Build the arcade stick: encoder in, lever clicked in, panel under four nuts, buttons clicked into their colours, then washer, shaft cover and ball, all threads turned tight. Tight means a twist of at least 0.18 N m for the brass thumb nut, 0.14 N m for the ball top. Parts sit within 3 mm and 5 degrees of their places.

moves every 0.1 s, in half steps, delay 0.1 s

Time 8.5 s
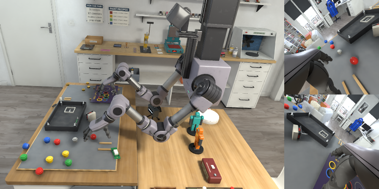C529 R451686579500600500400500497096t515488623i526605624m505606625r484606622l460602603e537686568 L453686461500600500600500503096t515512623i526395624m505394625r484394622l460398603e539687476

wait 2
Rr501490501l500498501
Rr504458494l505476507
Rr505437467l511447495
Rr503451447l512441467
Rr501480455l507464454
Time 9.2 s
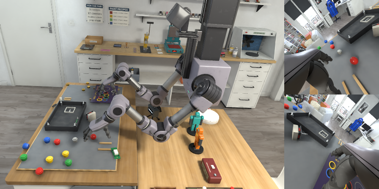C529 R451686579500600500400500497096t515488623i526605624m505606625r488560612l467572609e537686568 L453686461500600500600500503096t515512623i526395624m505394625r484394622l460398603e539687476

Rl501492467
Rr500501493l499502486
Rl500501494
Rr500500499 L500490500
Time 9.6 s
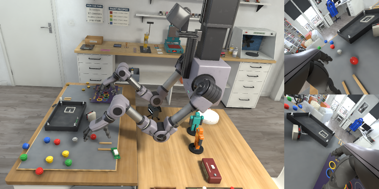C529 R451686579500600500400500497096t515488623i526605624m505606625r489540566l473538562e537686568 L453686461500600500600500503096t515512623i526395624m505394625r484394622l460398603e539687476

L500474500
L500452500
L500432500
L498432499
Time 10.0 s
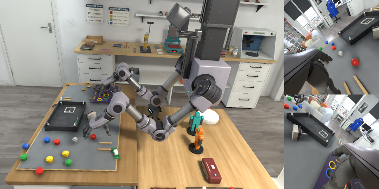C529 R451686579500600500400500497096t515488623i526605624m505606625r489540566l473538560e537686568 L453681461500600500600500503096t515512623i526395624m505394625r484394622l460398603e536684476

L498450499
L500470500
L502488501
hold
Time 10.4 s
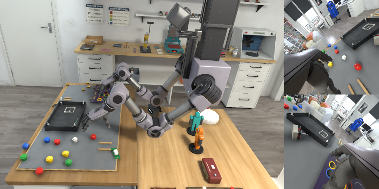C529 R451686579500600500400500497096t515488623i526605624m505606625r489540566l473538560e537686568 L453669461500600500600500503096t515512623i526395624m505394625r484394622l460398603e530679476

hold
hold
R500492500t500503501i500497501m500496500
R500486500t500507501i499493501m500493500
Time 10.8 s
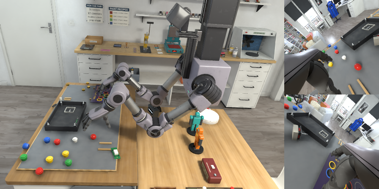C529 R451686579500600500400500497096t515488623i526605624m505606625r489540566l473538560e537686568 L453669461500600500600500503096t515512623i526395624m505394625r484394622l460398603e530679476

R500490500t500510501i499490501m500490500
R500496500t500510500i499490500m500490500
Rt500510500i499491500m500489500
Rt500510500i499491500m500489500
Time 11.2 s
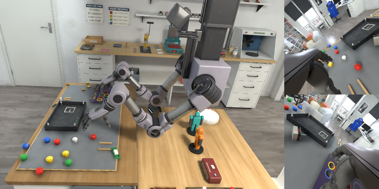C529 R451684579500600500400500497075t515501624i525591626m505592625r489540566l473538560e536685568 L453669461500600500600500503096t515512623i526395624m505394625r484394622l460398603e530679476

Rt500511500i499490500m500489500
Rt500511500i499490500m500490500
Rt500511500i499490500m500490500
Rt500503500i500496500m500495500
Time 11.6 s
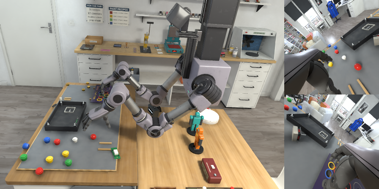C529 R451684579500600500400500497048t515515624i523578626m505578625r489540566l473538560e536685568 L453669461500600500600500503096t515512623i526395624m505394625r484394622l460398603e530679476

R500496500t500503500i500496500m500496500 L500496500
R500488500t500499500m500499500e500488500 L500488500e500488500
R500480500t500511499i499493499m500494499r500500499l500500499e502478501 L500480500e502478501
R500472500t500501500i500499500m500499500r500500501l500500499e502472501 L498472499e502472501
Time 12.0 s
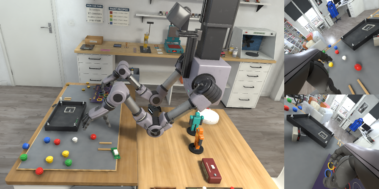C529 R451682579500600500400500497043t515517624i523575626m505575625r489540566l473538560e536684568 L453667461500600500600500503096t515512623i526395624m505394625r484394622l460398603e529678476

R500468500t500503500i500499500m500499500r500500501l500500501e500466500 L500468500e500466500
R500458500t500497500i500502500m500502500l500500501e498460499 L500458500e498460499
R498452499t500499500e496456499 L500452500e496456501
R500450500m500501500e494454498 L500450500e494454500
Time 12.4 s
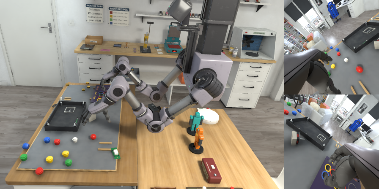C529 R451673579500600500400500497039t515520624i523573625m505574625r489540567l473538560e535674568 L453658461500600500600500503096t515512623i526395624m505394625r484394622l460398603e529668476

R500456500i500501500r500500499e498458499 L500456500e498456499
R500462500e500460500 L500462500e500460500
R500462500e500460500 L500460500e500460500
R500460500e500460500 L500460500e500460500
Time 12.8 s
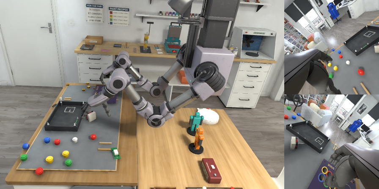C529 R451664579500600500400500497040t515519624i523574625m505574625r489540566l473538560e535667568 L453649461500600500600500503096t515512623i526395624m505394625r484394622l460398603e529661476

R500456500e500458500 L500458500e500458500
R500458500e500458500 L500460500e502458501
R500458500e500458500 L500458500e500458500
R500462500e502460501 L500460500e500460500
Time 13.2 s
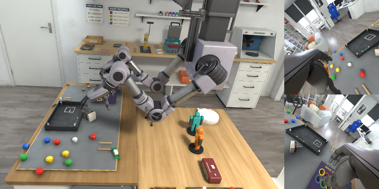C529 R451655579500600500400500497040t515519624i523574625m505574625r489540566l473538560e535658568 L453640461500600500600500503096t515512623i526395624m505394625r484394622l460398603e529652476

R500458500e500458500 L500458500e500458500
R500460500e500460500 L500460500e500460500
R500460500e500460500 L500460500e500460500
R500464500e502462501 L500462500e502462501
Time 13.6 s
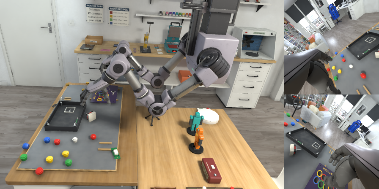C529 R451645579500600500400500497040t515519624i523574625m505574625r489540566l473538560e535647568 L453630461500600500600500503096t515512623i526395624m505394625r484394622l460398603e529641476

R500460500e500460500 L500458500e500458500
R500458500e500458500 L500458500e500458500
R500456500e500458500 L500458500e500458500
R500456500e500458500 L500458500e500458500
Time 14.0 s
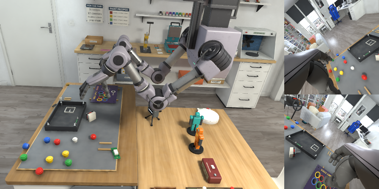C529 R451637579500600500400500497040t515519624i523574625m505574625r489540566l473538560e535640568 L453622461500600500600500503096t515512623i526395624m505394625r484394622l460398603e529634476

R500460500e500460500 L500460500e500460500
R500460500e500460500 L500460500e500460500
R500460500e500460500 L500460500e500460500
R500458500e500458500 L500458500e500458500
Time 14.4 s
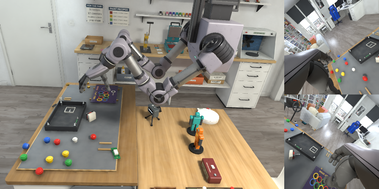C529 R451628579500600500400500497040t515519624i523574625m505574625r489540566l473538560e535632568 L453613461500600500600500503096t515512623i526395624m505394625r484394622l460398603e529625476

R500460500e502458501 L500460500e502458501
R500458500e500458500 L500458500e500458500
R500458500e500458500 L500458500e500458500
R500458500e500458500 L500458500e500458500
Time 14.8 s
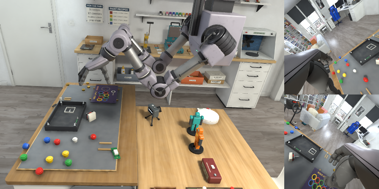C529 R451619579500600500400500497040t515519624i523574625m505574625r489540566l473538560e535622568 L453604461500600500600500503096t515512623i526395624m505394625r484394622l460398603e529616476

R500460500e500458500 L500460500e500458500
R500460500e500458500 L500460500e500458500
R500464500e503462499 L500464500e502462501
R500470500e506464500 L500470500e506466500
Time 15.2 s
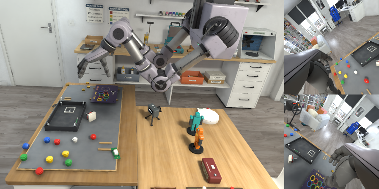C529 R451610579500600500400500497040t515519624i523574625m505574625r489540566l473538560e535611568 L453595461500600500600500503096t515512623i526395624m505394625r484394622l460398603e529605476

R500478500e506472500 L500478500e506474500
R500488500e502486501 L500488500e502486501
hold
hold
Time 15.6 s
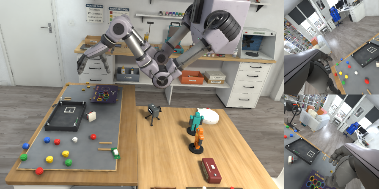C529 R451607579500600500400500497040t515519624i523574625m505574625r489540566l473538560e536608568 L453592461500600500600500503096t515512623i526395624m505394625r484394622l460398603e530601476

hold
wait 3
B500498503
B500495509
B500492516
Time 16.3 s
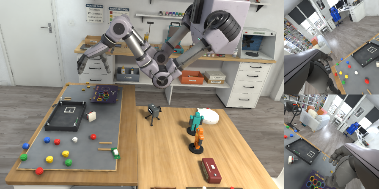C529 R450607579500600500400500496040t515519624i523574625m505574625r489540566l473538560e536608568 L454592461500600500600500504096t515512623i526395624m505394625r484394622l460398603e530601476

B500489522
B500485528
B500482533
B500479539
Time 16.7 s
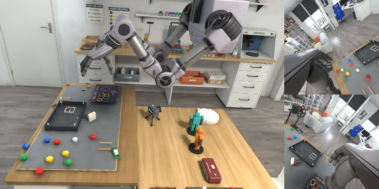C529 R447607572500600500401500488040t515519624i523574625m505574625r489540566l473538560e532608569 L460592455500600500599500512096t515512623i526395624m505394625r484394622l460398603e534601477

B500476544
B500474549
B500472554
B501469559
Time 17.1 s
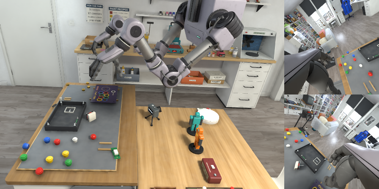C529 R441607561500600500404500473040t515519624i523574625m505574625r489540566l473538560e527608570 L472592447500600500596500527096t515512623i526395624m505394625r484394622l460398603e542601479

B501466563
B501463568
B501462572
B501460575
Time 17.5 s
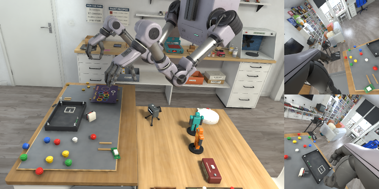C529 R437607546500600500410500457040t515519624i523574625m505574625r489540566l473538560e521608570 L487592439500600500590500543096t515512623i526395624m505394625r484394622l460398603e549601483

B501460576
B502458579
B502457581
B502457582
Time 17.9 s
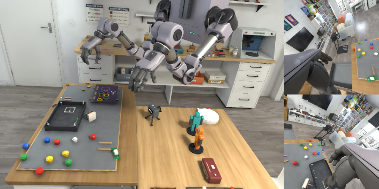C529 R436607523500600500424500435040t515519624i523574625m505574625r489540566l473538560e509608568 L512592433500600500576500565096t515512623i526395624m505394625r484394622l460398603e562601493

B502455585
B502454585
B502454586
B502454587
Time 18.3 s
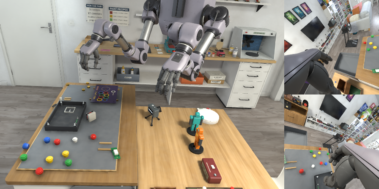C529 R440607504500600500441500419040t515519624i523574625m505574625r489540566l473538560e502608565 L534592433500600500559500581096t515512623i526395624m505394625r484394622l460398603e568601501

B502456584
B502456584
B502456583
B502457581
